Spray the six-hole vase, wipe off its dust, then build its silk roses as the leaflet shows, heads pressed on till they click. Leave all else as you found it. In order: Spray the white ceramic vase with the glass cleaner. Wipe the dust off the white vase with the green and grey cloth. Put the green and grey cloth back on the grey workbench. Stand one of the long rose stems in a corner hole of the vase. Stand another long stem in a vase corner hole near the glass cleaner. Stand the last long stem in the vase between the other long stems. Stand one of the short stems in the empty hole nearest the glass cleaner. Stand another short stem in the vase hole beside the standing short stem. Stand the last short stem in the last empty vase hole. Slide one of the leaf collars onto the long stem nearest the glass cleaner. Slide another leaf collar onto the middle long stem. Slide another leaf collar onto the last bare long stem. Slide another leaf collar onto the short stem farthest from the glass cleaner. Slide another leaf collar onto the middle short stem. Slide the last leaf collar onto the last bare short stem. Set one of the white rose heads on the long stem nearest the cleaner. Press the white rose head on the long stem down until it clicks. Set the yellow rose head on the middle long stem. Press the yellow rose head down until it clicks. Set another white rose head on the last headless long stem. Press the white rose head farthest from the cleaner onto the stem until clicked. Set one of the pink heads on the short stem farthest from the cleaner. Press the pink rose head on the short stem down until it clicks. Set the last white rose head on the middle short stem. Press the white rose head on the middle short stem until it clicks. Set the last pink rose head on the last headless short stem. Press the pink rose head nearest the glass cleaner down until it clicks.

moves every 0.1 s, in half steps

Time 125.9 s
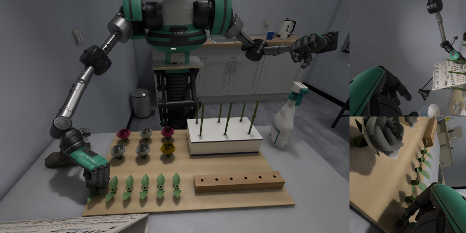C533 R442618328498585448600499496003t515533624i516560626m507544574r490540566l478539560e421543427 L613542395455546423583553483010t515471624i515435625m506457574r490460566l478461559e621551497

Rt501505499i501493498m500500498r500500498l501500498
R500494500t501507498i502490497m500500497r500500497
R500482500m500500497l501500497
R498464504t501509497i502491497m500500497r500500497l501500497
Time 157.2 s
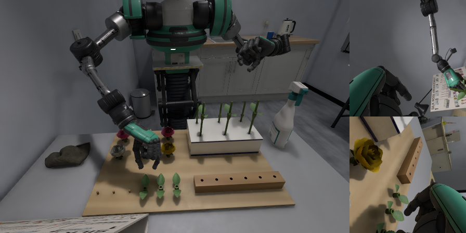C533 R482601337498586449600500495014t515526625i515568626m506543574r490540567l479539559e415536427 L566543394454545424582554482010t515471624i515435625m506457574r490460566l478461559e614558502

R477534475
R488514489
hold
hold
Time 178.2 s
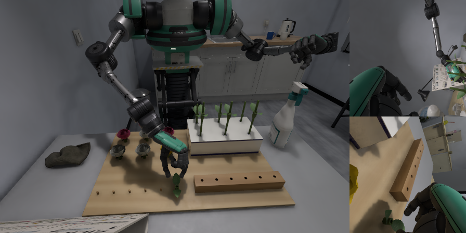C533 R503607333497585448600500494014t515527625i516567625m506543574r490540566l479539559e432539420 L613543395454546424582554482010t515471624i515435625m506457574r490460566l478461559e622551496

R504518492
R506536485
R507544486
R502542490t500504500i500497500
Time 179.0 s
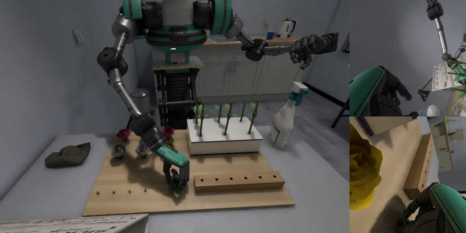C533 R504618330497585448600500495005t515533625i516563626m506543574r490540566l479539559e441544421 L613543395454546424582554482010t515471624i515435625m506457574r490460566l478461559e622551496

Rt500505500i500495500
Rt500502500i500499500
Rt500505498i501495498m500500499r500500499
Rt500510496i501491496m500500497r500500497l500500498
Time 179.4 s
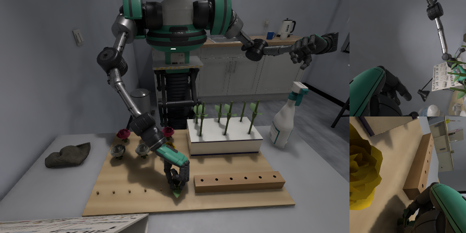C533 R504618330497585448600500495002t515535625i516561626m506543574r490540566l479539559e441544421 L613543395454546424582554482010t515471624i515435625m506457574r490460566l478461559e622551496

R500500500t501511496i502489496
Rm500500497r500500497l501500497
R500498500t501507498i501494498m500500497r500500497
R500486500t500504499i500496499m500500497r500500497l501500498
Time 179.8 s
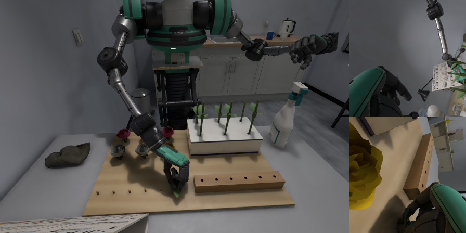C533 R504618330497585448600500495000t515536624i516560625m506543571r490540563l479540556e441544421 L613543395454546424582554482010t515471624i515435625m506457574r490460566l478461559e622551496

R500470503m500500497r500500497l500500498
R501448514500498500500m500500497r500501498l500501498e454470494
R499432530
R499422550m500500499
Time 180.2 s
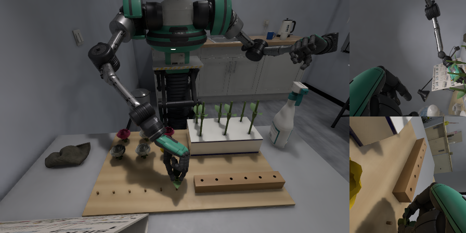C533 R504608333497585447600501495001t515536624i516560625m506544567r490541560l479540554e432539420 L613543395454546424582554483010t515471624i515435625m506457574r490460566l478461559e622551496

R499420565502500499500t501506498i501494498
R501430580503500497500t501507498i501493498m500501499r500501499
R503442588t501508498i501492498m500501498r500501498l500500499
R505450591503500497500t501509497i501491497m500500497l500501498
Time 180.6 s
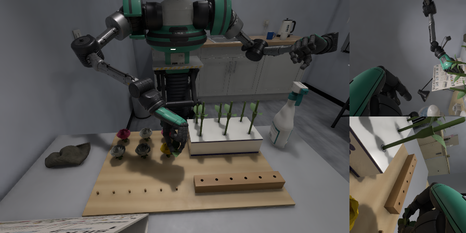C533 R504593349498585448600500495001t515536624i516560625m506545566r490541559l479541554e417532424 L613543395454546424582554482010t515471624i515435625m506457574r490460566l478461559e622551496

R505454594t501510497i501490497m500500497r499501498
R505454597504500499500r499501498l500501498
R505456597504500499500
R505456597504500499500
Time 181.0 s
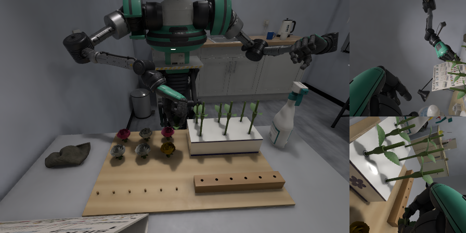C533 R505583369499586449600498495000t515536624i516559625m506545563r490542557l478542551e407530431 L613543395454546424582554482010t515471624i515435625m506457574r490460566l478461559e622551496

R506456596e466484525
R517456593503500497500
R533460587
R558470571504498499500
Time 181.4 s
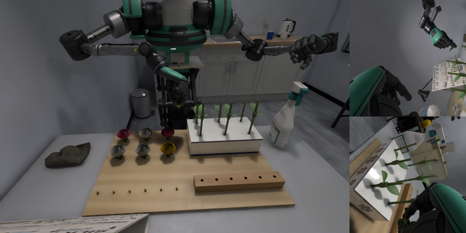C533 R507575387500587450600497495000t515536624i516559625m506545563r490542556l478542551e403529434 L613543395454546424582554482010t515471624i515435625m506457574r490460566l478461559e622551496

R582478549
R598490525t501508498i501492498m500501499r500501499
R604498510t501505499i501495499m500501500r500501500
R606502503t501504499i501496499m500500502r500500502l501499501e601522450
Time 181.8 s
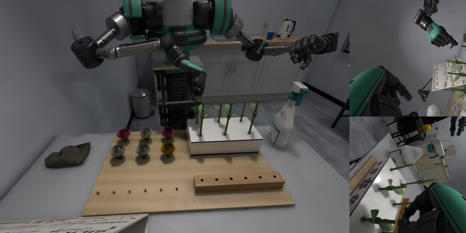C533 R527571396500587451600497495001t515536624i516560626m506545563r490543556l478542551e419535424 L613543395454546424582554483010t515471624i515435625m506457574r490460566l478461559e622551496

R605502502t501505498i501495498m500499503l501499502e603514459
R604502500t501506498i501494498r500499502
R605500499t501507498i501493498
R605502499t501508498i501492498m500500499r500500499l500500499
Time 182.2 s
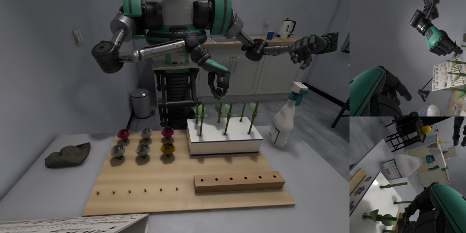C533 R550572396500588452600497495001t516536624i516560625m506544566r490542559l479541553e442538417 L613543395454546424583554483010t515471624i515435625m506457574r490460566l478461559e622550496

R604502497t501509497i501491497m500501498r500501498
R597504498t501509497i501490497l500501498
R584502498t501510497
R556502498m500500499r500500499
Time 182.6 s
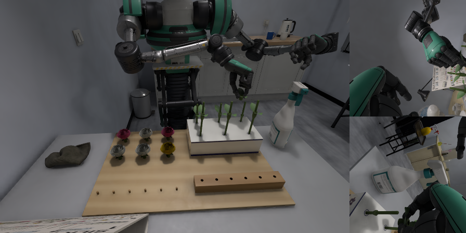C533 R571572397500588452600497495001t516537624i516559625m506545564r490543557l478542551e463538417 L613543395454546424582554483010t515471624i515435625m506457574r490460566l478461559e622551496

R527500498
R509500498t500508498i501491497
Rt500505499i501494498l500500501
Rt500504499i501495499m500499502r500500502l501499502
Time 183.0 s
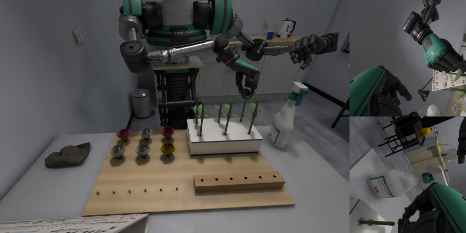C533 R574572396500587451600497495001t515536625i516559625m506545563r490543556l478542551e466538417 L613543395454546424582554482010t515471624i515435625m506457574r490460566l478461559e622551496

Ri501496499m500499503r500499503
R498500501m500499504l501499502
R497504503r500499502
R496508501
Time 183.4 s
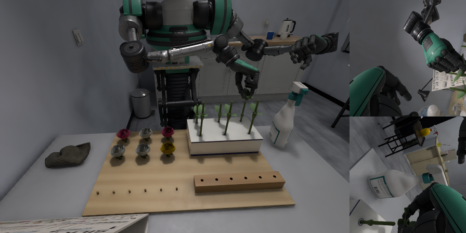C533 R574572397501587451600497495001t515536625i516560626m506544566r490542559l479541553e466538417 L613543395454546424582554482010t515471624i515435625m506457574r490460566l478461559e622551496

R496510501e496498498
R497510500
R499510498
R500510500
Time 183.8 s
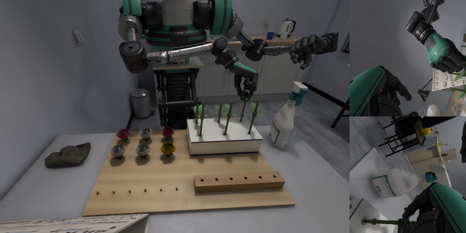C533 R574575397501587451600497495001t515536625i516560626m506544567r490541560l479540554e465538417 L613543395454546424582554482010t515471624i515435625m506457574r490460566l478461559e622551496

R500510500
R500510500
hold
hold
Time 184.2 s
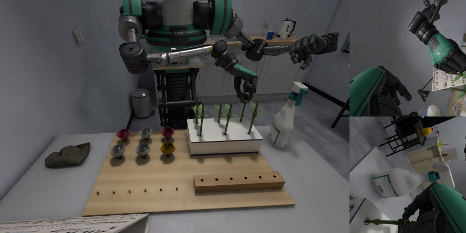C533 R574577397501587451600497495001t515536625i516560626m506544567r490541560l479540554e465539418 L613543395454546424582554482010t515471624i515435625m506457574r490460566l478461559e622551496

hold
R498518501
R498538501t501503499i500496499l500500501
R500548500t500501500i500499500l500500501
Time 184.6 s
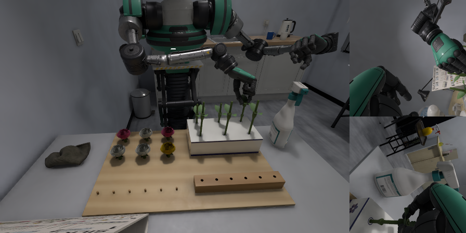C533 R574581397500587451600497495001t515536625i516560626m506544567r490541560l479540554e465541419 L613543395454546424582554482010t515471624i515435625m506457574r490460566l478461559e622551496

R500546500t500499500i500501500l500500499
R500534503t500499500i500501500l500500499
R498522501t500498500i500502500
R500510500t500497500i500503500
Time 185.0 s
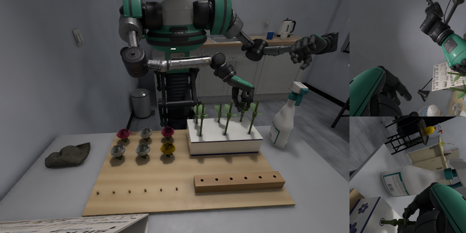C533 R574589397500587451600497495003t515534625i516561626m506544567r490541560l478540553e465544420 L613543395454546424582554482010t515471624i515435625m506457574r490460566l478461559e622551496

Rt500494500i500506500m500500501r500500501l501500501
Rt500493500i499506500m500500502r500499503l501499503
Ri499504500m500501503r500499505l500499504
Rm500501503r500499505l500499504
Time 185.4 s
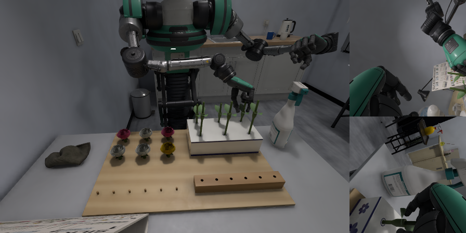C533 R574589397501587451600497495013t515527625i515567626m507544569r490541562l479539556e465544420 L613543395454546424582554482010t515471624i515435625m506457574r490460566l478461559e622551496

Rm500500502
Rm500500502r500500504
Rm500500502l500500501
R500498500r500500503
R500474500m500500502
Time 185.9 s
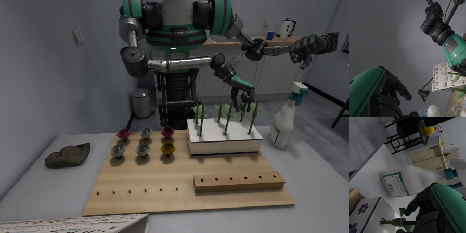C533 R574588397501587451600497495014t515527625i515568626m507544572r490540567l478539559e465544420 L613543395454546424582554482010t515471624i515435625m506457574r490460566l478461559e622551496

R500444500
R499426498r500500499
R500428500m500499501e503466482
R500456500r500500498
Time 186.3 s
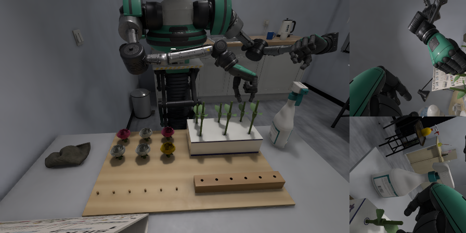C533 R574575397501587451600497495014t515527625i515568626m507544574r490540567l478539559e465539417 L613543395454546424582554482010t515471624i515435625m506457574r490460566l478461559e622551496

R500484500
R500498500
hold
hold
Rt500496501i500505501m499500504
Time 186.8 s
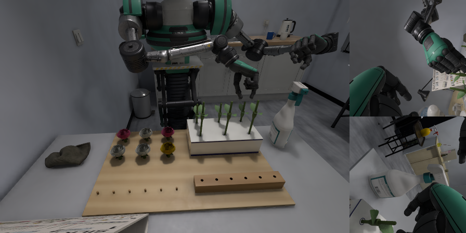C533 R574573397501587451600497495014t515527625i515568626m507543574r490540566l478539559e465538417 L613543395454546424582554482010t515471624i515435625m506457574r490460566l478461559e622551496

Rt500484502i500517502m499504521
Rt500471500i503528500m497525542
Rt500467497i506530497m499549545
Rt500475497i506522497m500557529
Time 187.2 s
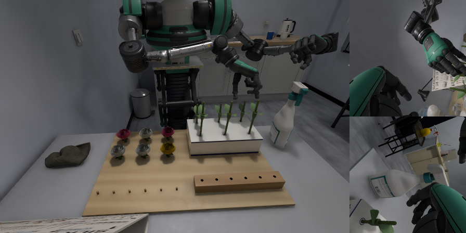C533 R574573397501587451600497495063t515501626i518594627m503564616r490540566l478539559e465538417 L613543395454546424582554482010t515471624i515435625m506457574r490460566l478461559e622551496

Ri506512497m503536509
Rt500495499i504504499m502520500
Ri502501500
hold
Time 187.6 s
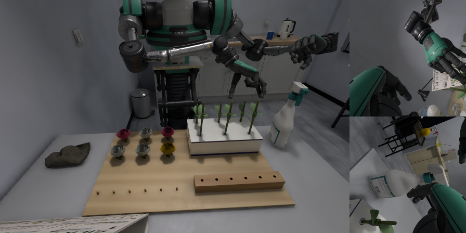C533 R574573397501587451600497495096t515488623i524606624m506603625r490540566l478539559e465538417 L613543395454546424582554482010t515471624i515435625m506457574r490460566l478461559e622551496

hold
hold
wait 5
R496500501t500503501i500498501m500499500
R477498501t500511501i500490501m500494500
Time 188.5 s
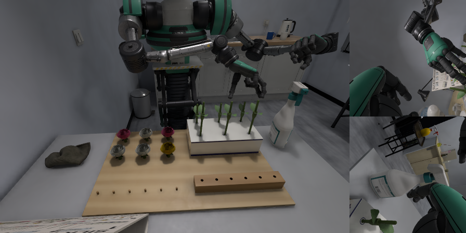C533 R573573397501587451600497495096t515489623i524605625m506606625r490540566l478539559e465538417 L613543395454546424582554482010t515471624i515435625m506457574r490460566l478461559e622551496

R453498500t500516501i500485501m500488500
R423496501m500488500
R400496502t500504500i500497500m500489500
R390496502t500503500i500497500m500495500
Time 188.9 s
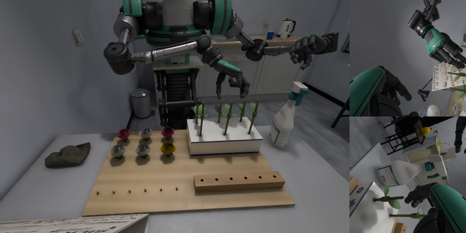C533 R556572397501587451600496495074t515503624i524592626m506591625r490540566l478539559e450539416 L613543395454546424582554482010t515471624i515435625m506457574r490460566l478461559e622551496

R390498502t500503500i500499500m501500500
R392498504t500508500i500497500m500499500r500500499e393486521
R392496504t500501500m500498500r499500500e394478528
R390496502e392476539
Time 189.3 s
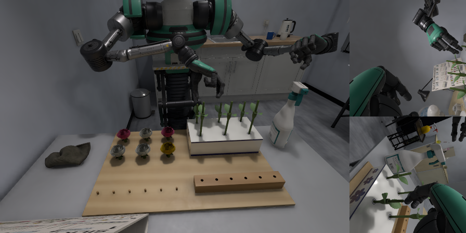C533 R533572397501587451600496495067t515508624i524589626m506590625r490540566l478539559e427537421 L613543395454546424582554482010t515471624i515435625m506457574r490460566l478461559e622551496

R390496502t500497500r500500501e394472548
R389500498501502502500
R393508490501504502500
R399520474503506500500
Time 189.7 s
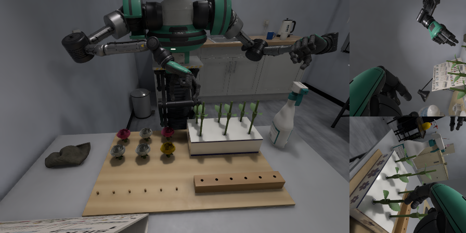C533 R509573395500587451600497494068t515506624i524589626m506589625r490540566l478539559e405531433 L613543395454546424582554482010t515471624i515435625m506457574r490460566l478461559e622551496

R406530461504506502500
R414542449504508502500
R422548443504512502500
R425550440505512503500
